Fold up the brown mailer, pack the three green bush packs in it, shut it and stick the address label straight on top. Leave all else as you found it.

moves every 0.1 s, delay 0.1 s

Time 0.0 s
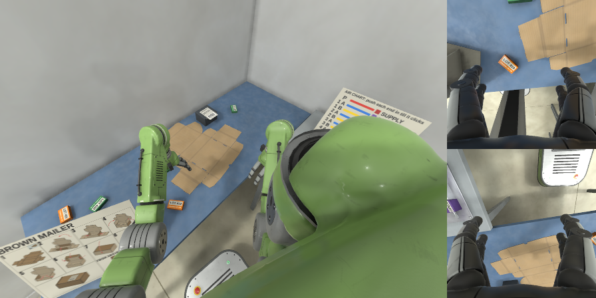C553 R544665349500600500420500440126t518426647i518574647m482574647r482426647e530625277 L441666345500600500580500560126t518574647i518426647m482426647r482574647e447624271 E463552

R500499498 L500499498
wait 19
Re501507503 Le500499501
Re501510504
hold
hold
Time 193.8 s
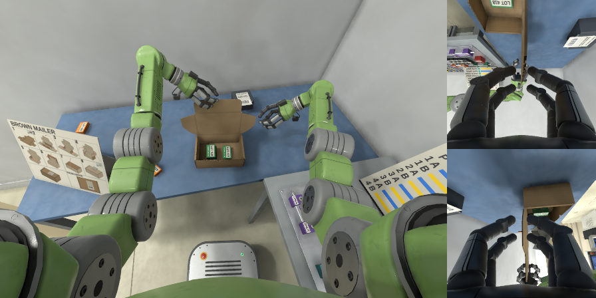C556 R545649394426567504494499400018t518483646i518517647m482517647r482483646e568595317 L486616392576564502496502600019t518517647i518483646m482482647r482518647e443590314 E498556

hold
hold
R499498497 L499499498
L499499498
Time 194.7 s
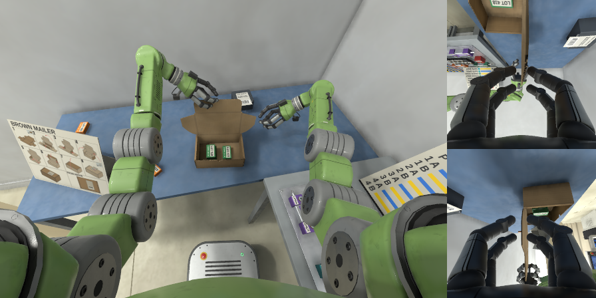C556 R545648394426567504494499400018t518483646i518517647m482517647r482483646e568595317 L486616392576565502496501600015t518515647i518484646m482485647r482516647e443590314 E498556

Lt500495500i500504500m500506500r500495500
Lt500495500i500504500m500506500r500495500
Lt500495500i500504500m500506500r500495500
Lt500495500i500505500m500505499r500494500
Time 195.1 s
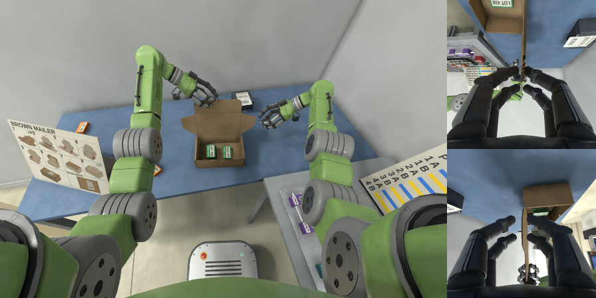C556 R545648394426567504494499400018t518483646i518517647m482517647r482483646e568595317 L486616392576565502496501600004t518509647i518489646m482491647r482510647e443590314 E498556

Lt500496500i500505500r500495500
Lt500499499i500501499m500503499r500498499
Lt500489494i500515492m500517491r500484491
Lt500480487i500529482m500530481r500471481
Lt500474483i500536475m500537473r500464474
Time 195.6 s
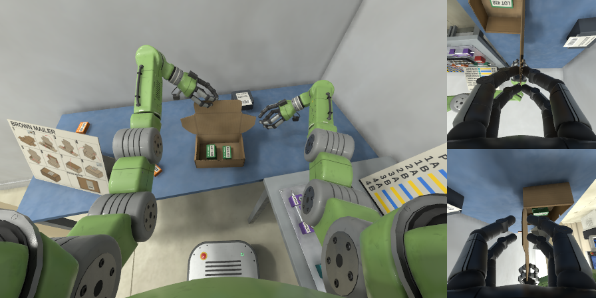C556 R545648394426567504494499400018t518483647i518517647m482517647r482483646e568595317 L486616392576565502496501600000t518506646i518491646m482494647r482507647e443590314 E498556

hold
Lt500476485
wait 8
L499499490503500500500
L499499483505500500500
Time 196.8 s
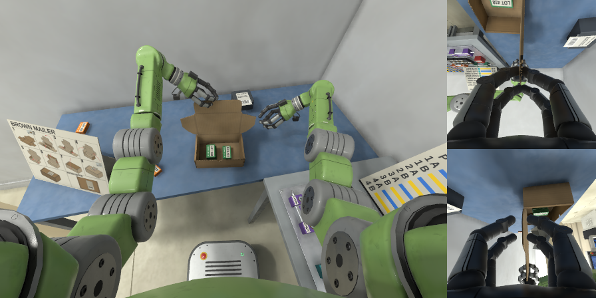C556 R545648393426567504494499400018t518483646i518517647m482517647r482483646e568595317 L486616392576564503496501600000t518505645i518492645m482496646r482506646e443590314 E498556

L499501483506500500500
L499503488507501500500
L499506492508501500500
L499508494509500500500
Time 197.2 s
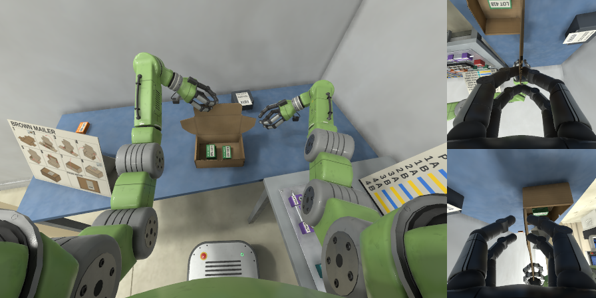C556 R545648394426567504494499400018t518483647i518517647m482517647r482483646e568595318 L486616387576564509496491599000t518505645i518492645m482496646r482506646e443597308 E498556

L499509493510500501500
L499510490512500501500
L499512487514501501500
L499515485516501501500
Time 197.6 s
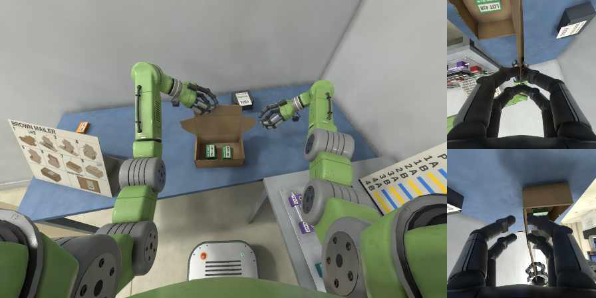C556 R545648394426567504494499400018t518483647i518517647m482517647r482483646e568595318 L486617385576562520495474596000t518505645i518493645m482496646r482506646e444605302 E498556

L499519483516500501500
L499523483515500501500
L499527485514500501500
L499529490512501501500
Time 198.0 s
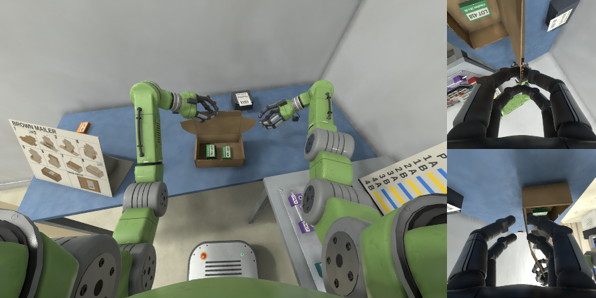C556 R545648394426567504494499400018t518483646i518517647m482517647r482483646e568595319 L487620379575556535496451587000t517505645i518493645m482496646r482506646e444617290 E498556

L499521495507501500500
hold
hold
L499505498499500500500
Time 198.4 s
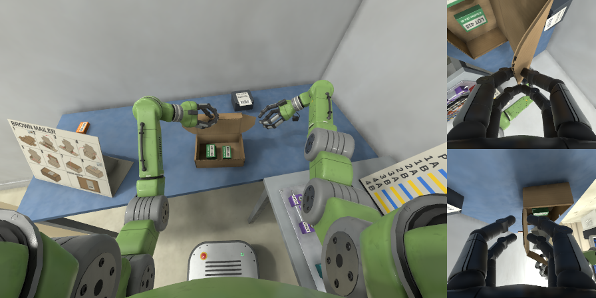C556 R545648394426567504494499400018t518483647i518517647m482517647r482483646e568595318 L487625376575553540497442582000t516504645i518492646m482496646r482506646e445623281 E498556

Li500536475
hold
L499500499500500500500
L499500500
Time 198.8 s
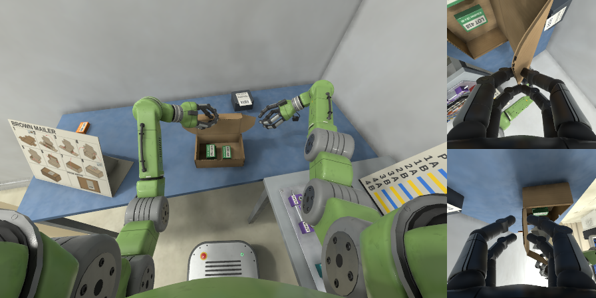C556 R545648394426567504494499400018t518483646i518517647m482517647r482483646e568595318 L487625376575553540497442581000t516504645i518492646m482496646r482506646e445624281 E498556

hold
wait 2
L499505499t502485492i500526485m500525485r500475486
L499508499500500500500t500496498i500507497m500506497r500494497
L499512495501500500500t500501500i500499500m500498500r500502500
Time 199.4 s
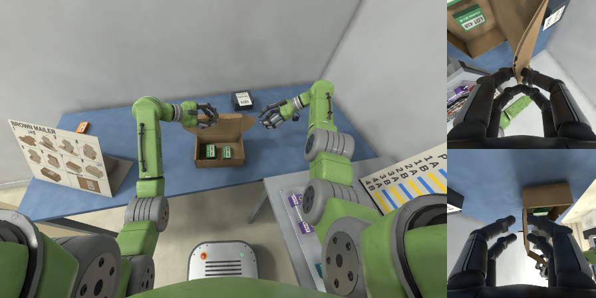C556 R545648394426567504494499400018t518483647i518517647m482517647r482483646e568595318 L487624376575552541497441581000t517504645i518492646m482496646r482506646e445624280 E498556

L500515491502500500500t500501500i500499500m500497500r500503500
L500519489t501501500i500498500m500497500r500503500
L500523489501500500500t501502500i500498500m500497500r500503500
L500525491502500500500t501507500i500494499m500491500r500507500
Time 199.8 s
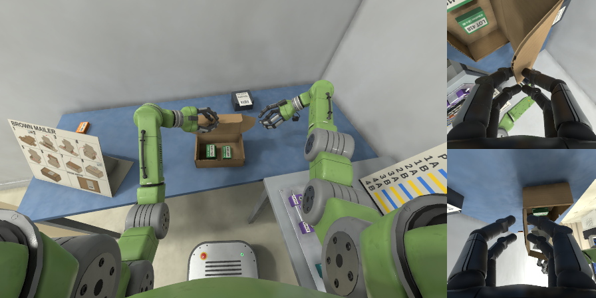C556 R545648394426567504494499400018t518483646i518517647m482517647r482483646e568595318 L487628373575551543497439579002t516507645i518489647m482493646r482509646e445627276 E498556

L500525494t502510500i500492499m500490500r500508500
L500524497t502510500i500492499
L500521500t502506501i500495500
L500515501t502503501i500501501r500502501
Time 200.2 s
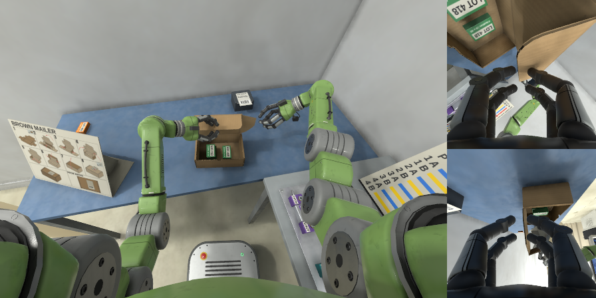C556 R545648394426567504494499400018t518483647i518517647m482517647r482483646e568595318 L487637371575550544497437577022t517519646i518481646m482484646r482516646e446630270 E498556

L497507498t503500501r500500501
L485496487495500500500t502498500
R499499498 L471487477490500500500t502496500i500502500
L459482481488500500500t501495500
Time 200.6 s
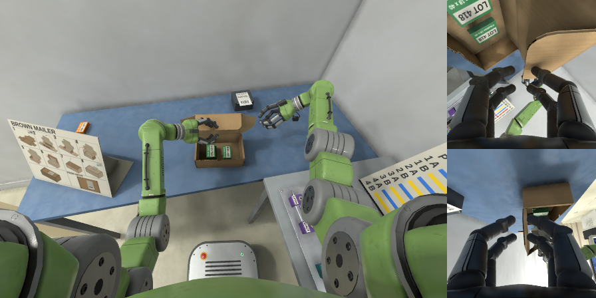C556 R545648394426567504494499400018t518483646i518517647m482517647r482483646e568595318 L483638368575551542496440580025t519522647i518482647m482482646r482517647e444630268 E498556

L452484491487501499500t501495499
L449484501487501499500t500496499
L449486506486501500500
L450491510485500500500t499499500
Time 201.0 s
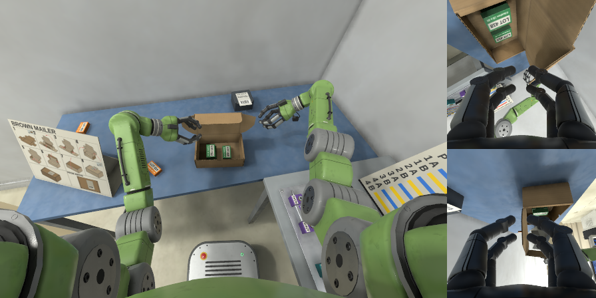C556 R545648394426567504493499400018t518483646i518517647m482517647r482483646e568595318 L467632365575556534496452588019t520518647i518482647m482482646r482517647e439625274 E498556

L454499513484498500500t499500500
L463512519484497500500
L471524524483496501500
L476531527482494501500
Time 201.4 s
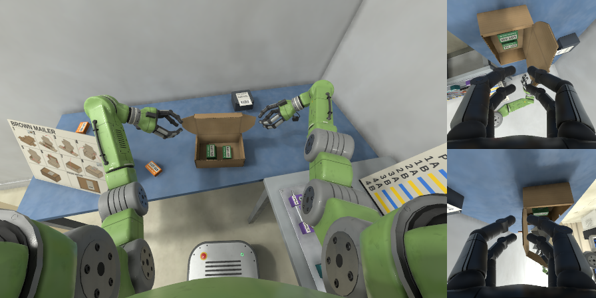C556 R545648394426567504493499400018t518483646i518517647m482517647r482483646e569595318 L449632370576562522494473596018t519517647i518482647m482482646r482517647e430614287 E498556

L480532528483494501500
L485527532487495501500
L490520536491496502500
L495511527495497502500
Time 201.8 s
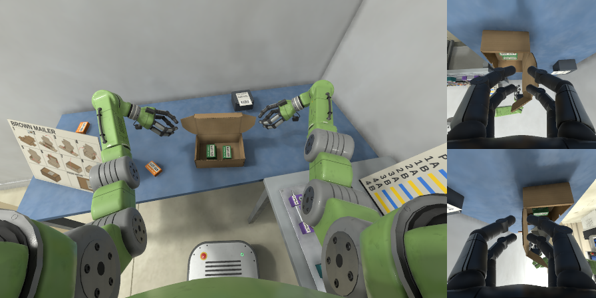C556 R545648394426567504493499400018t518483646i518517647m482517647r482483646e569595317 L440645382575565511488496599019t519517646i518483647m482482646r482517647e423606303 E498556

hold
hold
hold
hold
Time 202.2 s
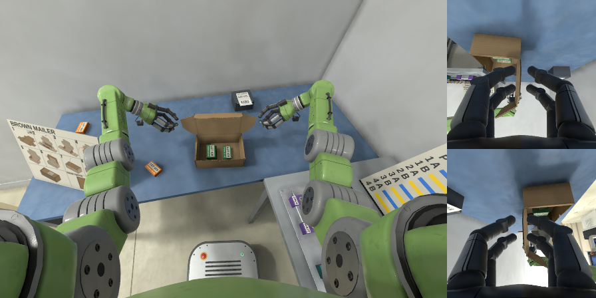C556 R545648393426567504494499400018t518483647i518517647m482517647r482483646e569596317 L439648389574567510486501599019t519517646i518483647m482482646r482517647e421600310 E498556

hold
L501500500
L501500500
L501500499
